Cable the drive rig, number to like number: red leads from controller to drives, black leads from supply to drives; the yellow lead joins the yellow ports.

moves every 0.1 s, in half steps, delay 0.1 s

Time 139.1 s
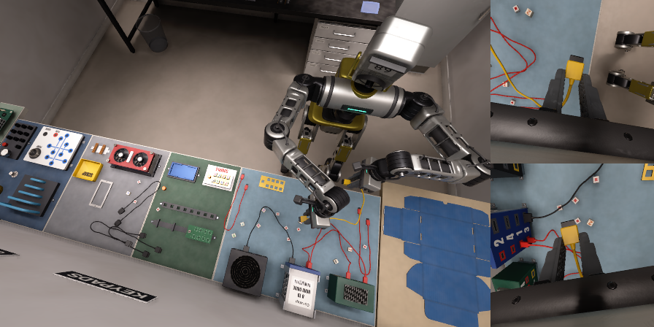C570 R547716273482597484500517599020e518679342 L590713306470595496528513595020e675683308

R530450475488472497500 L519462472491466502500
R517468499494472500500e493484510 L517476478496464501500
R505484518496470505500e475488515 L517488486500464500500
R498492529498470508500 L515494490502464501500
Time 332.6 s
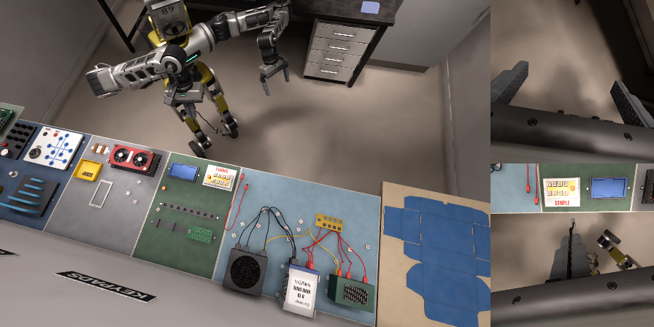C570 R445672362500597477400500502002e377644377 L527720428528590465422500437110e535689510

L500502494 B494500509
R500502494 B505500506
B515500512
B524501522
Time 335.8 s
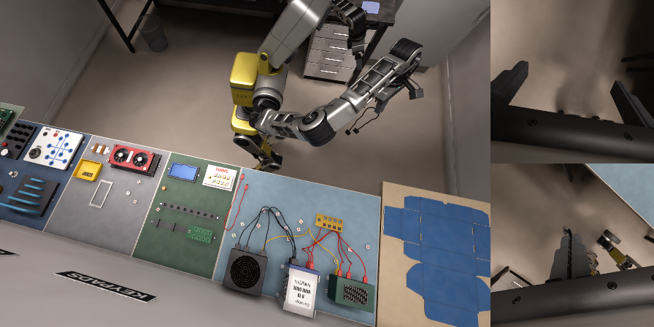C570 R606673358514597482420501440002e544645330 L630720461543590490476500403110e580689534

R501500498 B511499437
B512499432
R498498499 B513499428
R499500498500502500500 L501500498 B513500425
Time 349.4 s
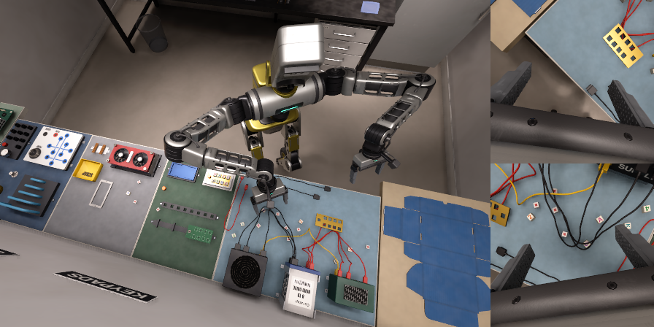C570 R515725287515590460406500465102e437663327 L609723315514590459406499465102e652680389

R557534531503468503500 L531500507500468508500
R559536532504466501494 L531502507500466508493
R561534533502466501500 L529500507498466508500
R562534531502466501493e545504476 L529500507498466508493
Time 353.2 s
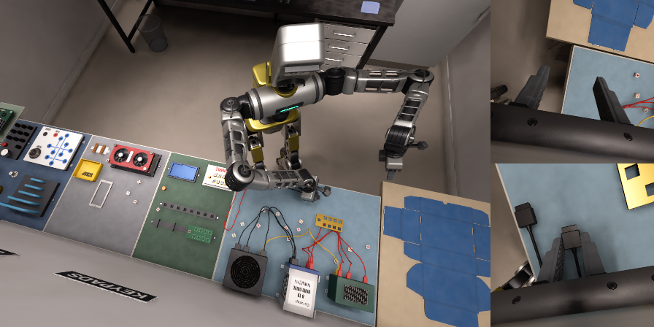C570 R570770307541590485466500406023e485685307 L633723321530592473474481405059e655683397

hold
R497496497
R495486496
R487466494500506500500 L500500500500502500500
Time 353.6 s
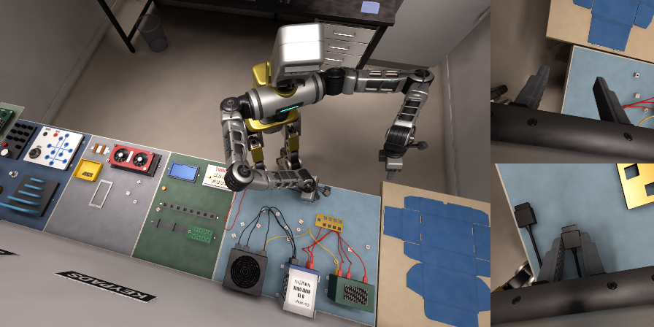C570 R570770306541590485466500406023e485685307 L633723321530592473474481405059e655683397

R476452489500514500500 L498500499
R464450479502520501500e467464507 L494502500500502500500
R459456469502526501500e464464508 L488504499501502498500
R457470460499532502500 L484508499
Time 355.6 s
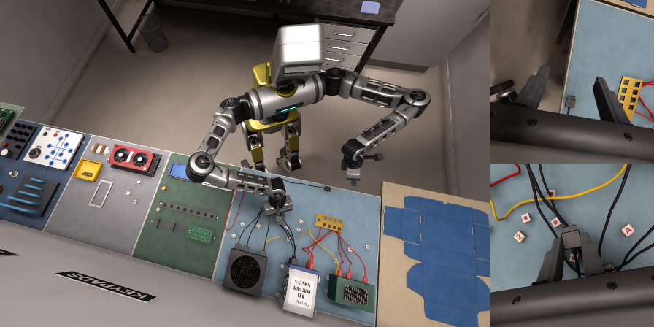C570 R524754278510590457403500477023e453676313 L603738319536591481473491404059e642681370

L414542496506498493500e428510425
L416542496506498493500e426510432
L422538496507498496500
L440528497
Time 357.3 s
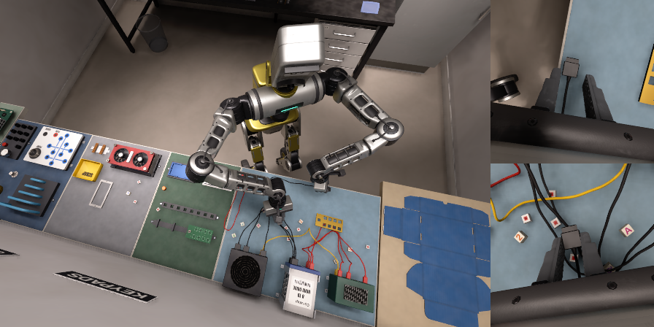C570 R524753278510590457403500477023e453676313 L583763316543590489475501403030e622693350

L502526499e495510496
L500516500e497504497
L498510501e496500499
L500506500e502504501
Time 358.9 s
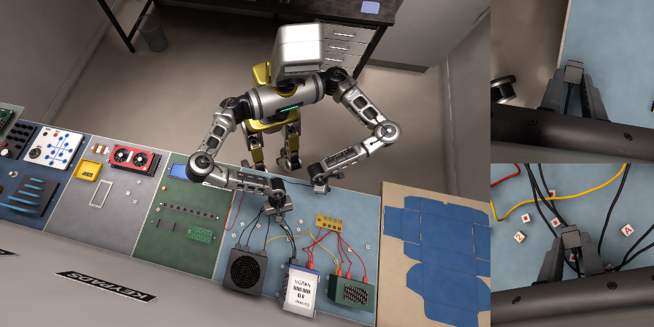C570 R524753278510590457403500477023e453676313 L584770316542590489475500403023e622696350

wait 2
L500496500
R500496500 L499486502
R498480501 L495462503499502502500
R496462505 L488438505498506506500
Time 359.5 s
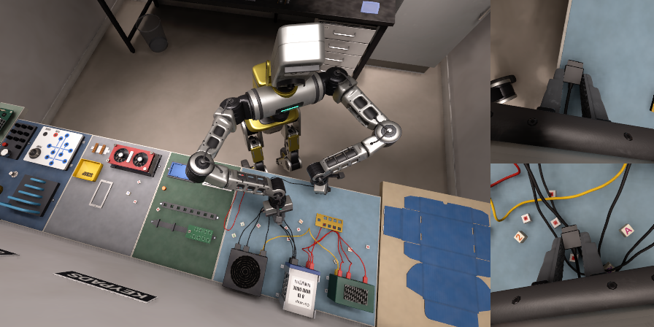C570 R524753278510590457403500477023e453676313 L584769316542590489475500403023e623695350

R493442510 L484418506498508508500
R492428514 L479408508497510510500e516448517
R492422514501498498500 L476404510497510512500e511446518
R492422514 L474404511497510512500e509452517
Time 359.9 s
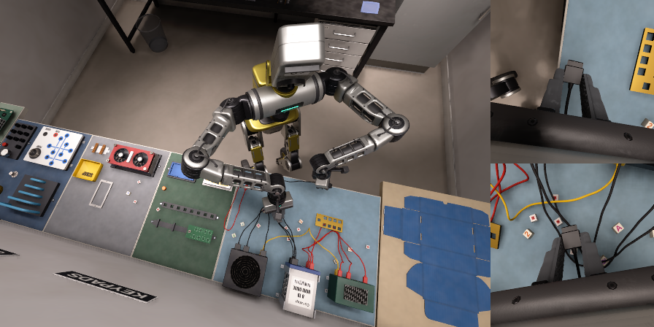C570 R522741279510590457403500477023e449671316 L580752317536592485469496405023e625687352

R489426518 L466408515497512512500e504458514
R485432523502500499500 L458412517494516513500e500460513
R479436529502498499500 L448416520493518517500e497462512
R478440533501498498500 L441420524493518517500
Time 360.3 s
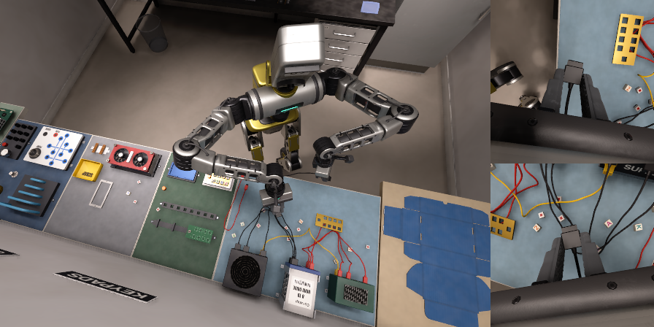C570 R520725284512590458403502476023e443665322 L573731320525594478460490409023e627677356

R478442533 L438422526491518516500
R478444533501498498500e475484530 L443424523491520516500
R486450527 L460434515494522513500
R496460522 L483448508494522505500
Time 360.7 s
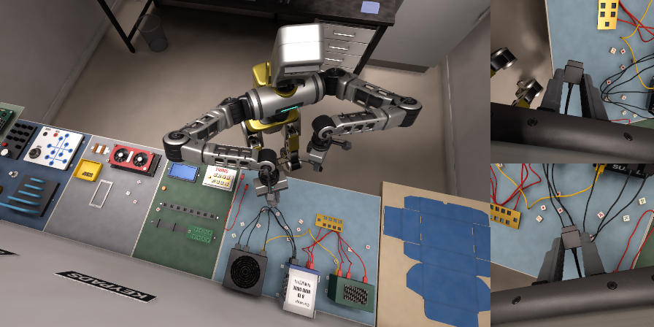C570 R515712291514590458403503474023e436662328 L560714326510595470450478416023e625669357

R512474510 L515466492495524496500
R522484504499498502500 L539480480497528489500
R527490500 L553488474498530485500
R528490498499498502500 L558490473497530482500
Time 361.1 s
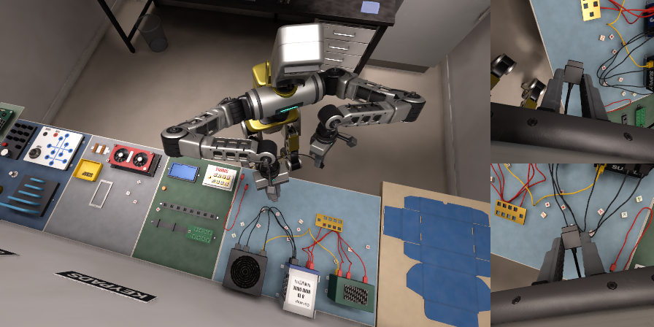C570 R516705294514590458404503474023e438659329 L561705325505594465434477428023e628668360

R527490500 L557490475497530482500
R527490500499498502500 L557488475499528483500
R528490498 L557488475499528483500
R528490498499498502500 L555490475499530481500
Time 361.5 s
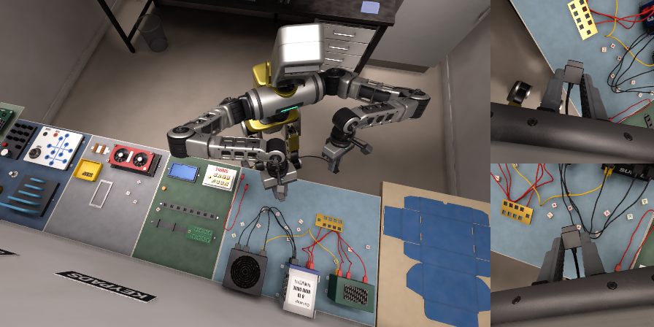C570 R522703294513590458404501472023e444656327 L574703319508592462417485446023e634671365

R525490499 L555490475497528480500
R523490500 L550492477499526483500
R518494501500498500500 L539494482500520487500
R513496500 L524494488498512491500
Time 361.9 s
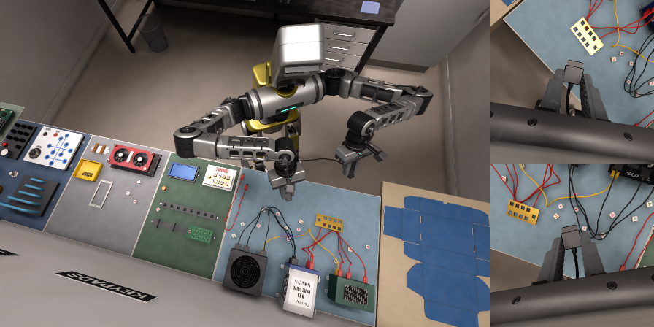C570 R528701294513590458404500471023e450654326 L586701313512591459407496465023e639673370

L510496495499506496500
hold
L500500500
hold
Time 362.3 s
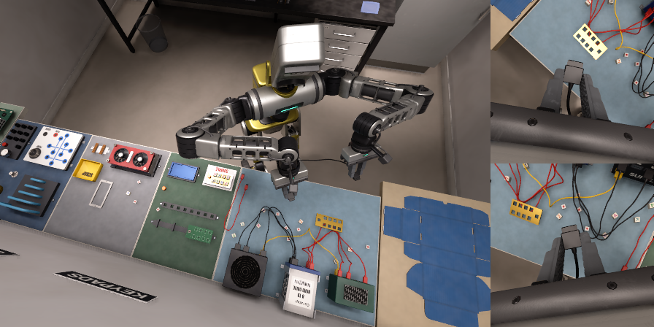C570 R530700294513590458404500471023e451653325 L589700312513590458405500470023e640674371

hold
B500500499
B500500491
B500500475
R498500499 L498500499 B500500458
R496500499 L496500499 B500500445
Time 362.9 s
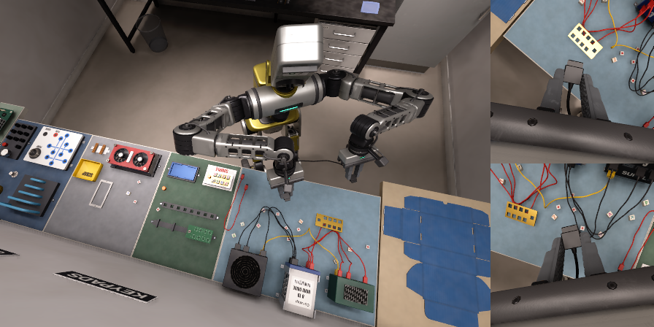C570 R524700294511590458403500476023e448653328 L584700309511590458403500475023e639674367

B500500438
R498500499499500502500 L498500499 B500500436
R500500500e503492505 B500500441
B500500451
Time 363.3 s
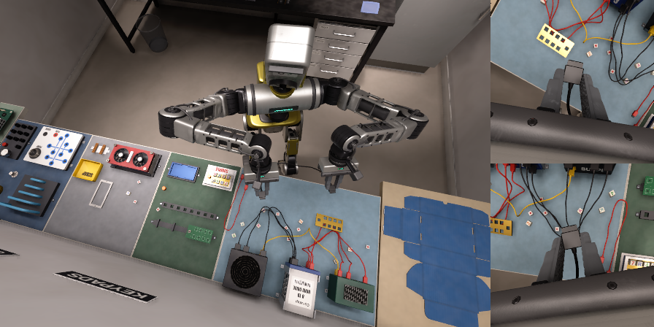C570 R502700296502590456400500494023e435653343 L564700300503590457400500494023e629674347

B500500466
L502500501 B500500483
R504500499 L504500501e505494506
hold
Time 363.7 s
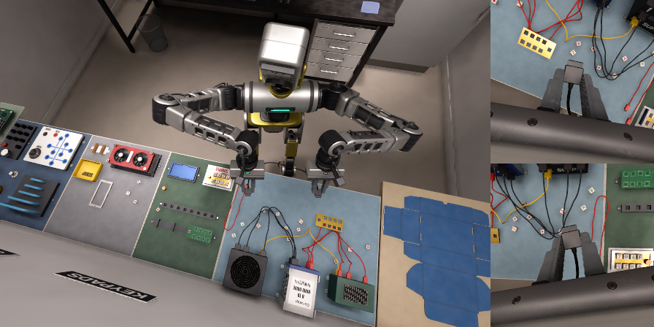C570 R492700298498590456400500503023e429653355 L554700297499590456400500502023e622674336

hold
hold
hold
B506500500
B516500500
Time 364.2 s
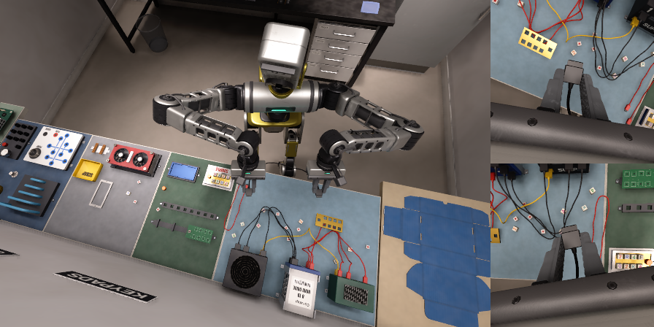C570 R493700298498590456400499503023e429652354 L555700297499590456400500502023e622673337

B524500500
B522500500
hold
hold
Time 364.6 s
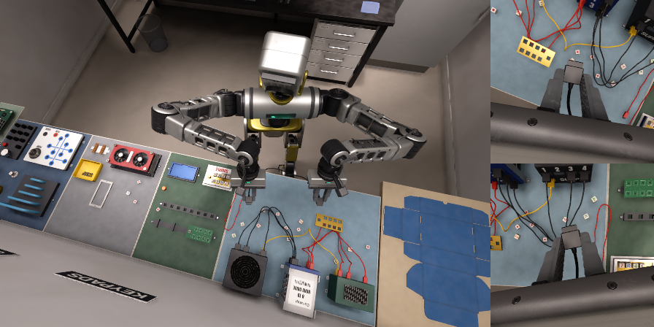C570 R493701289498590457400499503023e429652346 L555701288499590457400500502023e622673329

hold
hold
hold
hold
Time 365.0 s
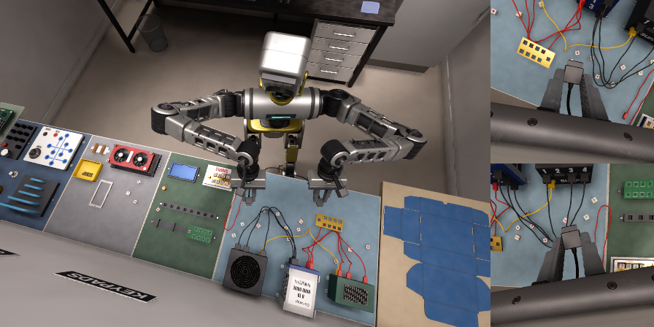C570 R493700290498590456400499503023e429652346 L555700289499590456400500502023e622673329

hold
hold
R501512490500502500500 L497508489500502500500
R504526480500504500500 L490516476500504500500
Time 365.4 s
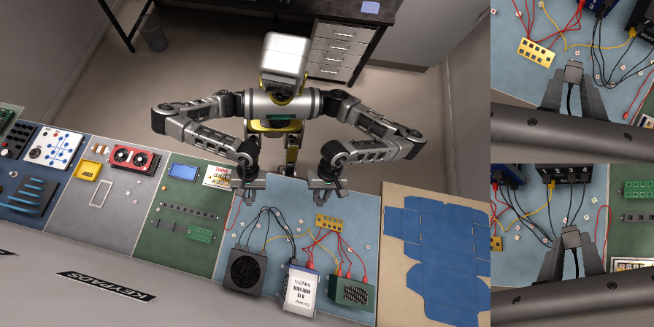C570 R493700290498590456400499503023e429652346 L555700288499590456400500502023e622673329

R508546465500506500500 L481528457500506500500
R510562453500508500500 L476538441500508500500
R510572445500510500500 L475548430500510500500
R509576440498510499500e533526458 L473548428498512499500
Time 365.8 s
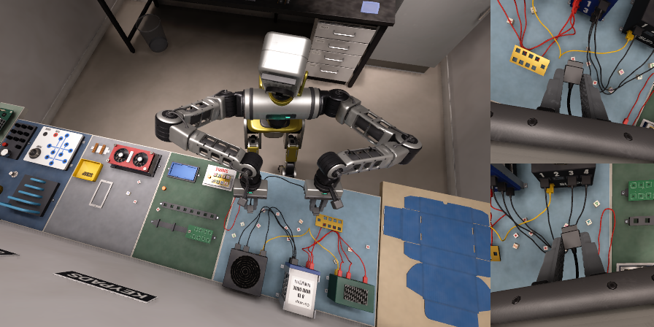C570 R494710283496590457400499507023e432655340 L551706280497590457400500507023e619676325

R511578441498510499500e535528458 L471548427498512499500
R511576441498510499500e537532459 L469548426498512501500
R511578441498510499500e539538459 L470550425498512501500
R511576441498510499500e539544459 L472548425500510500500
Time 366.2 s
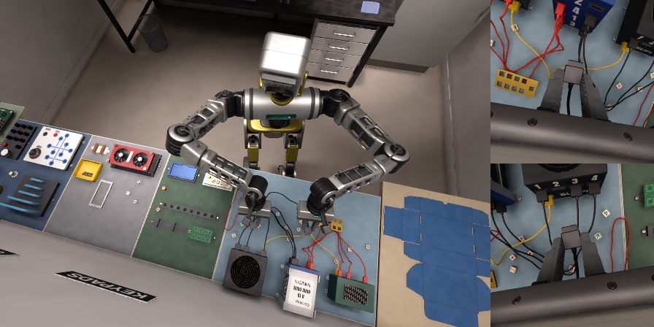C570 R496727270493590457401499515023e440662330 L545717264494590457401500515023e611682320

R509572442500510500500e540544464 L475546430500510500500
R507566448501508498500e538542469 L475542436498510501500
R504550457498506499500 L482534449498506501500
R499534466 L486526463
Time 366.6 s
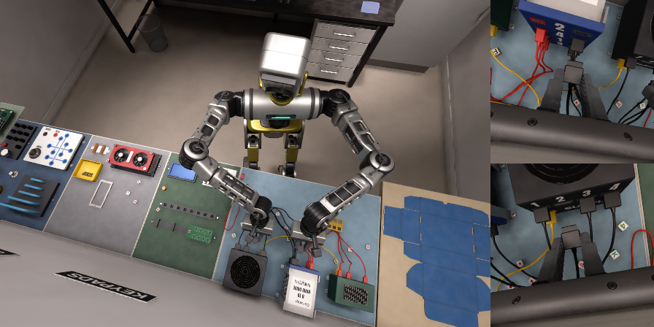C570 R498743257490590458403500523023e449672322 L539727248490590458403500523023e602688315

R499522475 L491518472
R495516480 L494514479500502500500
R496510486 L498510487
R498506491 L496506491
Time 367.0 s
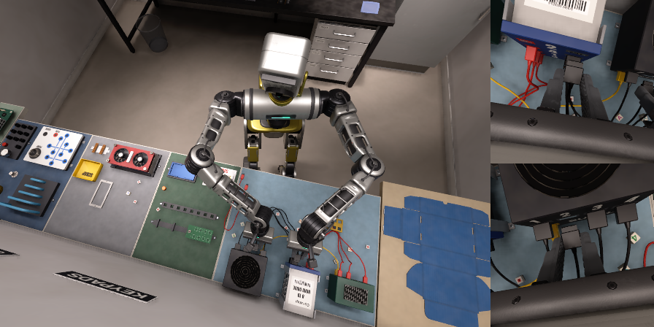C570 R498749251489590457403500524023e452677320 L537732242489590457403500524023e596691313

hold
hold
hold
hold
hold
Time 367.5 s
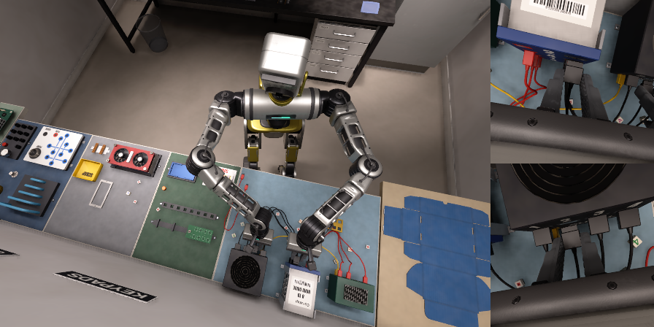C570 R498749250489589457403500524023e452678319 L537733240489590457403500524023e595691313

hold
R500498500
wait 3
R498500499 L501500498
R497500497502502499500 L499502496
R497502495 L497502495500498500500
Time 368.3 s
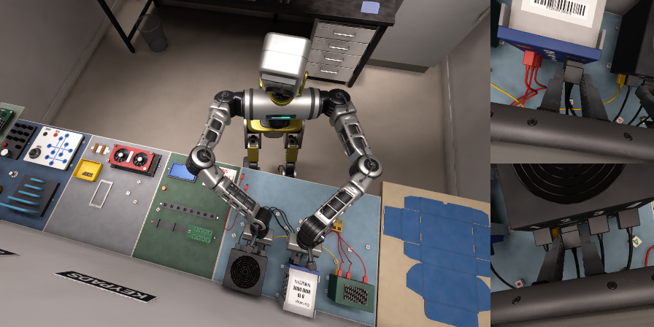C570 R497749250489589457403500524023e452677319 L537733240489590457403500524023e595691313

R498502493500500500500 L498500493
R497500489 L497500489498500499500
R496500484498500501500 L496500484496500501500
R496502478494500500500 L496500478493500502500
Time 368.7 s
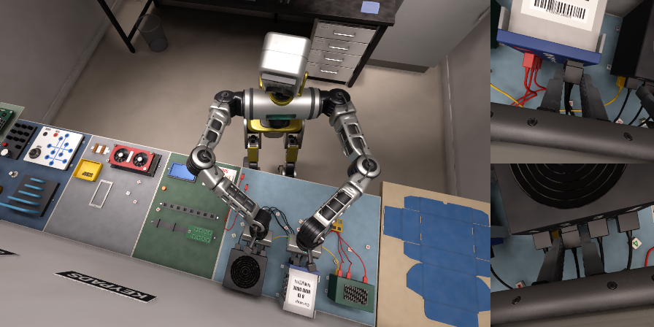C570 R497749249489590458403500524023e453678319 L536733239490590458403500524023e593691313

R493502473492500500500 L494502471
R491502468491500502500 L493502467491500502500
R490502464 L492502464
L494502465491500504500
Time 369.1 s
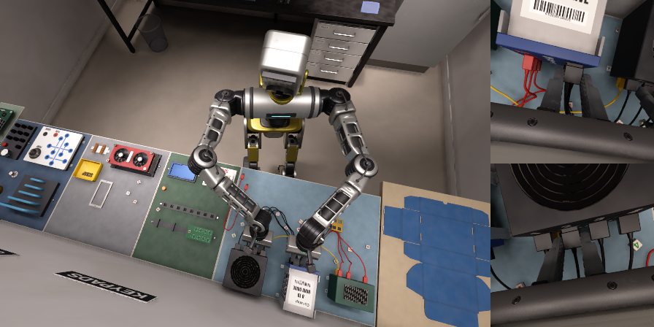C570 R497749248489589457403500524023e454679319 L536733239490590457403501524023e591692313

R489502466492500500500
L494502471491500504500
hold
hold
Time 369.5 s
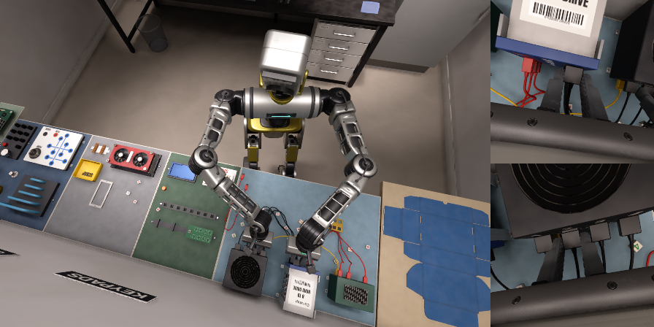C570 R497749247489589457403500524023e454680318 L536733238490590457403500524023e590692312

R489500466498500499500
R489500466501500498500
R489502466489500501500
R489504466476500505500
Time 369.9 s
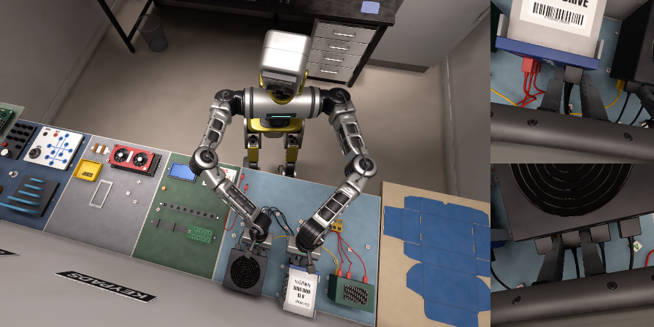C570 R497749247489591460403500524023e454680318 L536733238490590457403500524023e590692312

R489502466482500503500e504488501
R489500466496500499500
hold
hold
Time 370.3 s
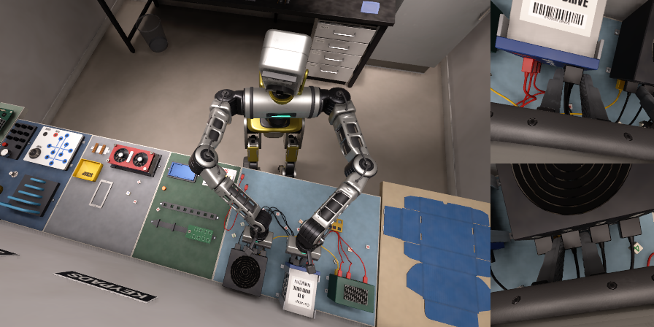C570 R497749247488589456403499524023e454679318 L536733238490590457403500524023e590692312

hold
L493502467
R491502468 L492502464489500503500
hold
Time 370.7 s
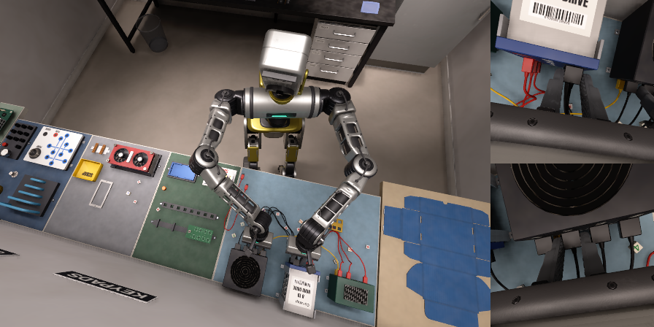C570 R497749247489589457403499524023e454679318 L536733238490590457403501524023e590692312

hold
R492500477494500500500 L495502474493500504500
R494500486498500499500 L497500482495500503500
R496500493501500498500 L498500491498500501500
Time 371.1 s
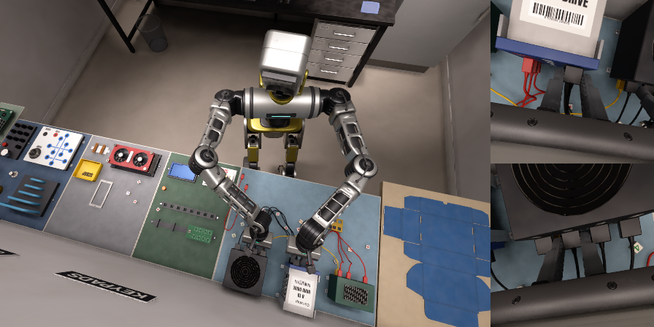C570 R497749247489589457403500524023e454679318 L536733238490590457403500524023e591692312

R498500499501500498500 L500500500500500500500e508492502
R498500501 L500500500
L500500500
hold
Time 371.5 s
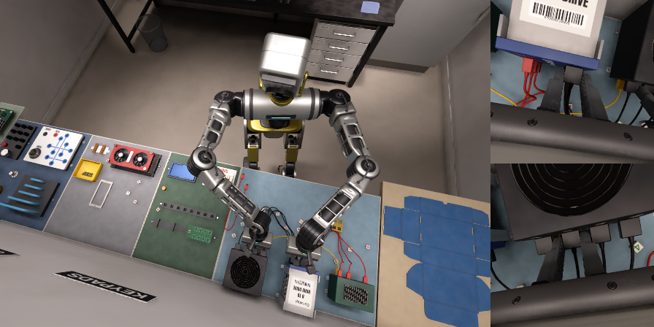C570 R497749247490590457403501524023e453678319 L536733238490590457403500524023e592691312

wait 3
L501500502
hold
hold
R498500501502500501510 L501500502500500500510
R498500501502500501503 L501500502502500501505
L501500502
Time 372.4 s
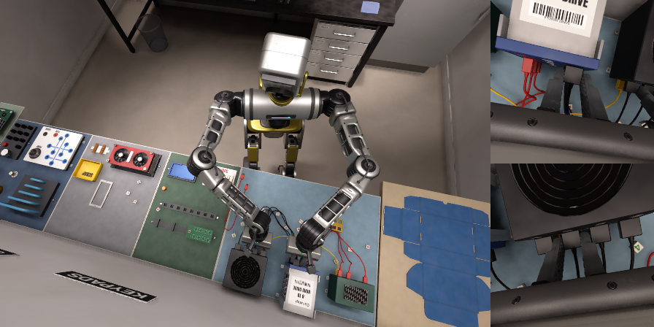C570 R497749247490590457403501524023e453678319 L536733238490590457403500524031e592691313

L500500500500500500500
hold
R499500502
hold
hold
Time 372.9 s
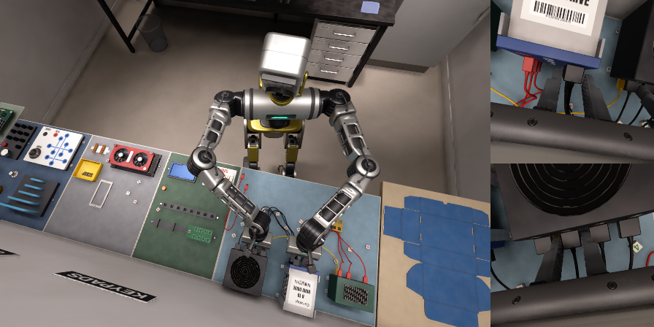C570 R497749247490590458403500524026e453678319 L536733238489590457403500524028e593691313

hold
hold
hold
L498500499
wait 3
R501492502 L501492502
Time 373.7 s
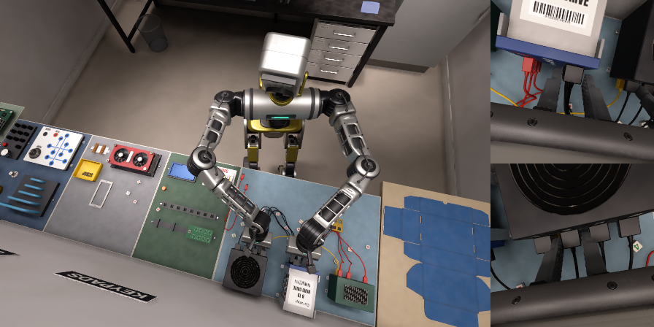C570 R497749247490590458403500524026e453678319 L536733238489590457403500524028e592691313

R502482507 L502482509
R504466516 L503466518
R505452526500500500503 L507454527500500500503
R507440542 L513442541
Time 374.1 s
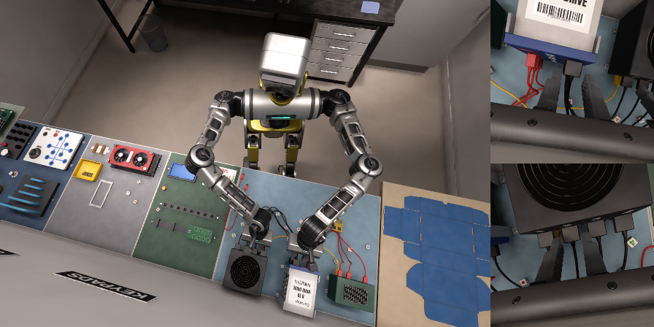C570 R497744250490590458403500524026e452676320 L537728241489590457403500524028e594689313

R505434554500500500515e478448527 L522438554500498500514
R488446561500496500500 L537458565500494500500
R467462561500490500519 L554484572500490500519e575486528
R453474561502488501500 L564504573502488501500
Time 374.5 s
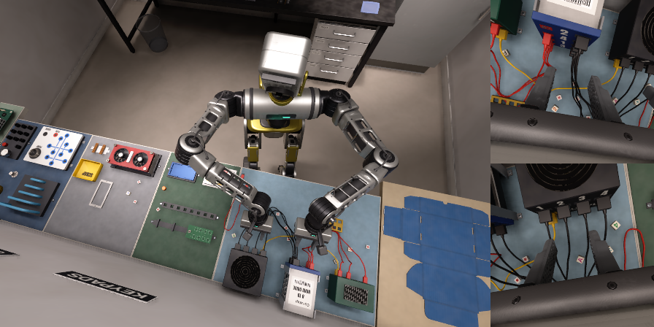C570 R496732262491590457402500522058e446666325 L543717253491589456402500521059e604684316

R447478561502488501520 L569512577502488501519
R445482561500488500500 L573516578502488499500
R445482561500486500519 L574518576502486499519
R445482561502486501500e432500561 L572518575502486501500
